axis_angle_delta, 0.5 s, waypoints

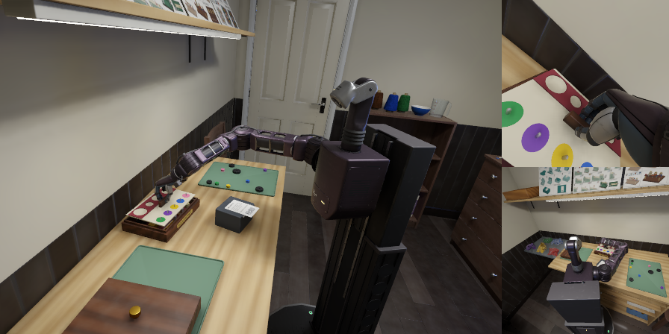R 634 -245 82, 4 -6 -100, 88 -48 7, 7, tips 13 30 104, 19 50 105, 5 50 105, -9 35 47, -18 35 43. Base. Camera 566 743 669, -24 -88 -41, -97 22 8

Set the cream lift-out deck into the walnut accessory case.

position: -0.2 0.6 -1.1; rotation: -0.77 -0.47 0.43 1.2; gripper: 0.0; thumb: 0.2 1.8 -0.7; index: -0.1 -0.9 -0.3; middle: 0.0 -0.8 -0.4; ring: 0.1 -0.1 0.1; little: 0.1 -0.1 0.0
base: 0.0 0.0 0.0
